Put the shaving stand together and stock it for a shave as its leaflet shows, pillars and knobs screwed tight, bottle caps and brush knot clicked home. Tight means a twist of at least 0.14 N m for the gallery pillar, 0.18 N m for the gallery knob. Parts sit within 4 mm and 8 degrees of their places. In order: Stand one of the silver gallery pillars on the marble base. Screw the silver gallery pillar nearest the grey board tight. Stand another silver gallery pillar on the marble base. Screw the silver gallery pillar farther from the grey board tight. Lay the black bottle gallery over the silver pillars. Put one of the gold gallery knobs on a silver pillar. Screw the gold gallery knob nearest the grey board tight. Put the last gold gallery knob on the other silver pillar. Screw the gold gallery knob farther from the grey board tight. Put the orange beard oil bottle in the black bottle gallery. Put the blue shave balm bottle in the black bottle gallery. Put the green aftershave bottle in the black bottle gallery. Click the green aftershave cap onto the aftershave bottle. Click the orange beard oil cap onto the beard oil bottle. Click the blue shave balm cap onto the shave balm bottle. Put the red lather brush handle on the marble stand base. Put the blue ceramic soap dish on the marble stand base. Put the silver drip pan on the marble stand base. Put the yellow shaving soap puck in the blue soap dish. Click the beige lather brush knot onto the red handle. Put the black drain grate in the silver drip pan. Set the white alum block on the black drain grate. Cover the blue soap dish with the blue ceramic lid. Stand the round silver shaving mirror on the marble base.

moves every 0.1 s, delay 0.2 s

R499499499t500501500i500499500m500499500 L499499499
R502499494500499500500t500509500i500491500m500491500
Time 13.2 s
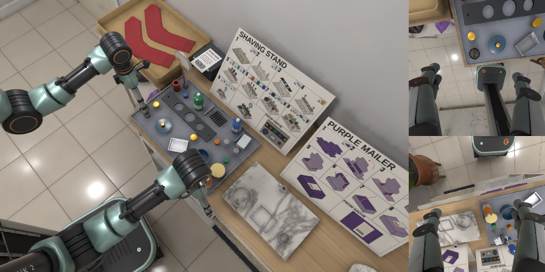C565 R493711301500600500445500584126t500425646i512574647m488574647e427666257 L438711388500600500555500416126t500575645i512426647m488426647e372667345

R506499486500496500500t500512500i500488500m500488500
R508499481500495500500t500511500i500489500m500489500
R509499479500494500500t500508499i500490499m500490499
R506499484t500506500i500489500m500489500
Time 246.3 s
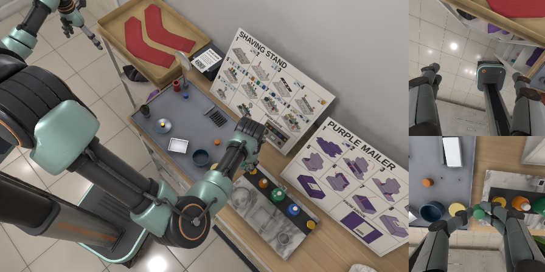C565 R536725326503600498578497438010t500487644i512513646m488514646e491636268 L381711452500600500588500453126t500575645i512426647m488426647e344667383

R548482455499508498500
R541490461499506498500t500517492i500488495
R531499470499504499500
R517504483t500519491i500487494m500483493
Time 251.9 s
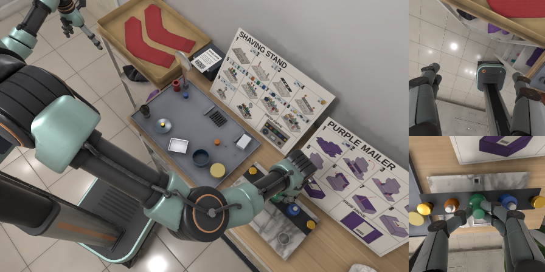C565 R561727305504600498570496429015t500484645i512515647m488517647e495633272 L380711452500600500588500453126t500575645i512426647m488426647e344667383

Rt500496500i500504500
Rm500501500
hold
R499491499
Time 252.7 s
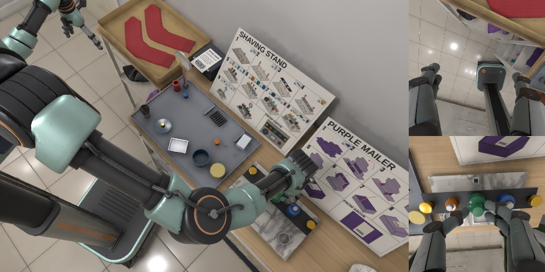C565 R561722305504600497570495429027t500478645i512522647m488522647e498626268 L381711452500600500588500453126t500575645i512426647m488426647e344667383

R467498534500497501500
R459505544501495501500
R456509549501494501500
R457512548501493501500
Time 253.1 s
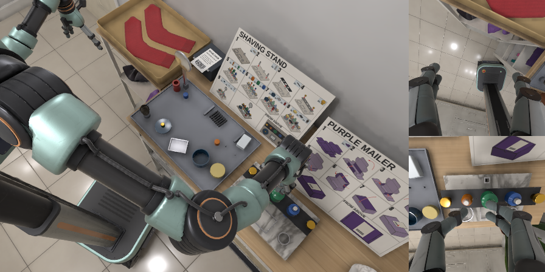C565 R551719316503600498572496431032t500475645i512524647m488524647e496628267 L380711452500600500588500453126t500575645i512426647m488426647e344667383

R457514547501493501500
R457516547501493501500
R458518546501493501500
R458523547501493501500
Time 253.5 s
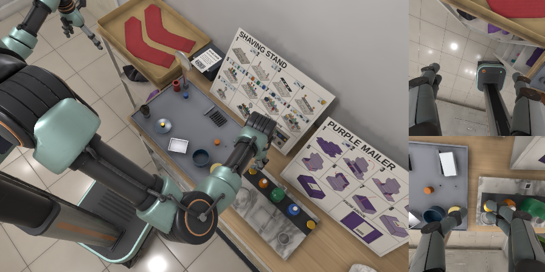C565 R533725336502600499579498439032t500475645i512524647m488524647e486646276 L380711452500600500588500453126t500575645i512426647m488426647e344667383

R461526544500494501500
R466529538500495501500
R477527524500497500500
R486521512
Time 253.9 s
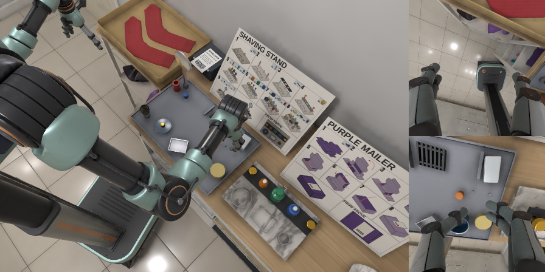C565 R516735356500600500584500446032t500475645i512524647m488524647e471662293 L380711452500600500588500453126t500575645i512426647m488426647e344667383

R494509503
R499502500
R500499499
hold
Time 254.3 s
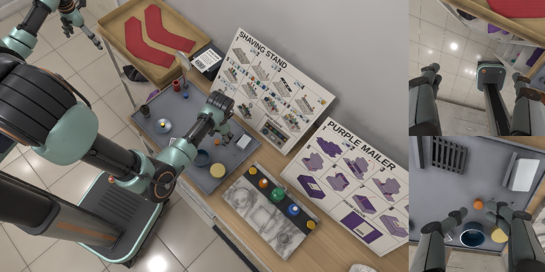C565 R511742361500600500585500448032t500475645i512524647m488524647e467665297 L380711452500600500588500453126t500575645i512426647m488426647e344667383

hold
hold
hold
hold
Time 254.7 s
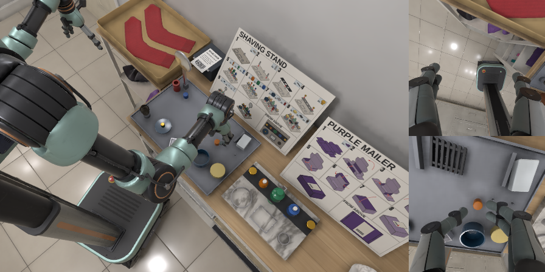C565 R511743361500600500585500448032t500475645i512524647m488524647e467665297 L380711452500600500588500453126t500575645i512426647m488426647e344667383

R499507498500499500500
R499515497
R498519498
R499517499
R499511500
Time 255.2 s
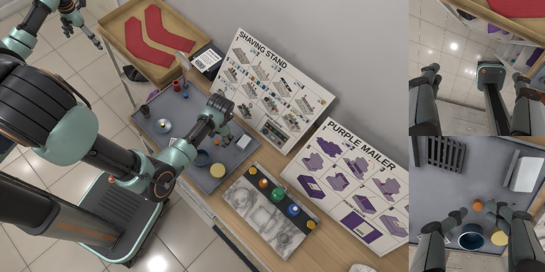C565 R511747360500600500586500449032t500475645i512524647m488524647e466665299 L380711452500600500588500453126t500575645i512426647m488426647e344667383

R499504500
hold
hold
R499499499t500504500i500496500m500495500
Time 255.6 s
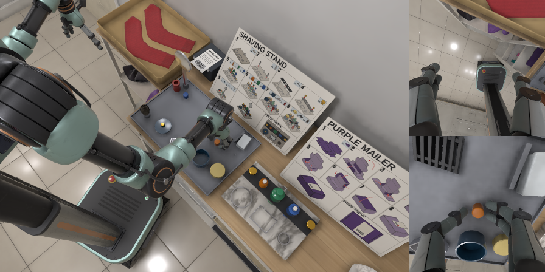C565 R511751360500600500586500449032t500475645i512524647m488524647e466665301 L380711452500600500588500453126t500575645i512426647m488426647e344667383

Ri500495500
Rt500505500i500495500m500494500
Rt500504500i500495500m500494500
Rt500504500i500495500m500494500
Rt500504500i500495500m500494500
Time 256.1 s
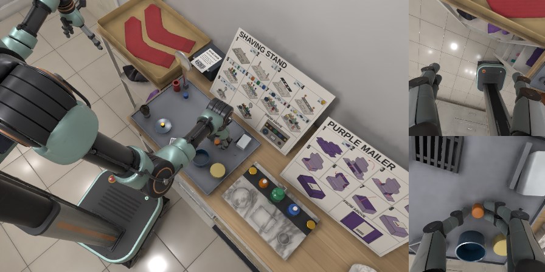C565 R511751360500600500586500449023t500479645i512519647m488519647e466665301 L380711452500600500588500453126t500575645i512426647m488426647e344667383

Rt500504500i500495500m500494500
Rt500499500i500495500m500499500
Rt500505498i500496498m500495498
Rt500515494i500490496m500488495
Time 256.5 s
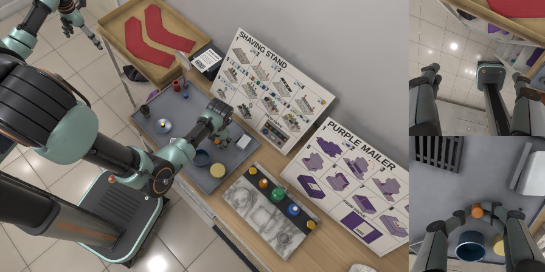C565 R511751360500600500586500449015t500482646i512515647m488514648e466665301 L380711452500600500588500453126t500575645i512426647m488426647e344667383

Rt500524489i500484493m500482492
Rt500519492i500487495m500486494
R499497499i500486494m500486494
R500487498
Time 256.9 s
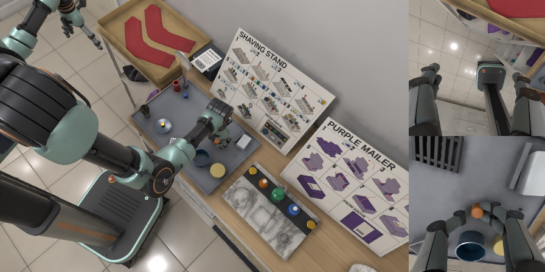C565 R511751360500600500586500449011t500484645i512513646m488512646e466665301 L380711452500600500588500453126t500575645i512426647m488426647e344667383

R503476495500501500500
R511467487500502500500
R519462476500504499500
R527463467499506499500t500520490i500484493m500484493
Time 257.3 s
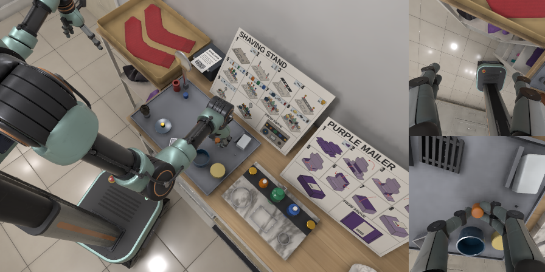C565 R512745359500600500585500448011t500484645i512513646m488512646e468664295 L380711452500600500588500453126t500575645i512426647m488426647e344667383

R531469462499507499500t500522489i500482492m500482492
R535472459499508499500t500525487i500480491m500480491
R535476458499508499500
R535479458499508499500
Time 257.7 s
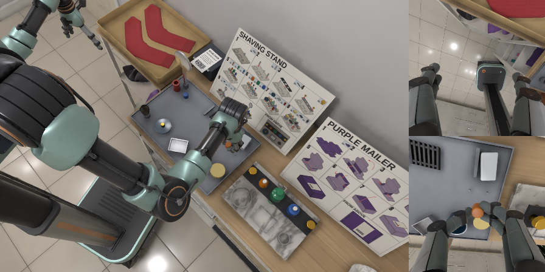C565 R524731345502600499580498440011t500485645i512513646m488512646e481652279 L380711452500600500588500453126t500575645i512426647m488426647e344667383

R536482457499507498500
R535486458499506499500
R533490460499505499500
R526496468499504499500
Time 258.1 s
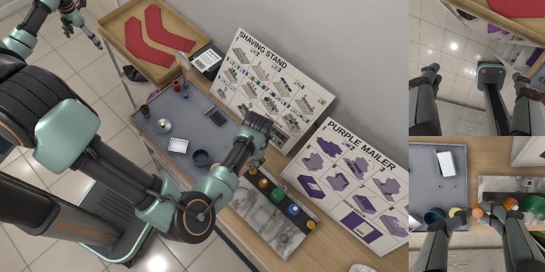C565 R540723327504600497573495432010t500485645i512513646m488512646e493635269 L381711452500600500588500453126t500575645i512426647m488426647e344667383

R517501478499502499500
R507502489
R501500496
hold
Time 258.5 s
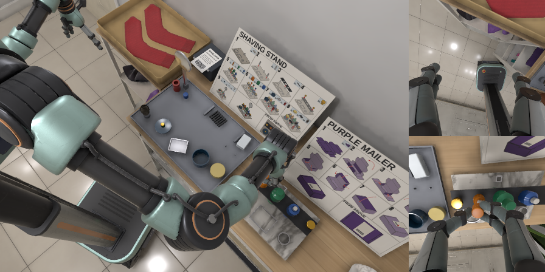C565 R550722315504600496570494429010t500485645i512513646m488512646e495630268 L381711452500600500588500453126t500575645i512426647m488426647e344667383

hold
hold
hold
hold
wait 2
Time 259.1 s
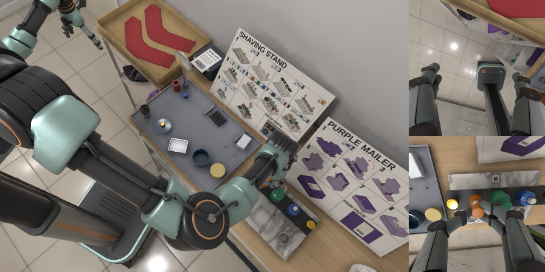C565 R550722315505600495570493429009t500485644i512513646m488510646e495630268 L381711452500600500588500453126t500575645i512426647m488426647e344667383

hold
R499503500500500501500
R498508501499500502500
R498509501t500524488i500479490m500483492
R498507501
R499505499
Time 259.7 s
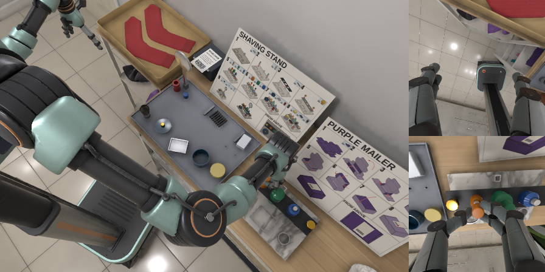C565 R550725315502600495570494429009t500485644i512513646m488510646e494635271 L381711452500600500588500453126t500575645i512426647m488426647e344667383

R498504499
R499503499
R499503500
R499504500
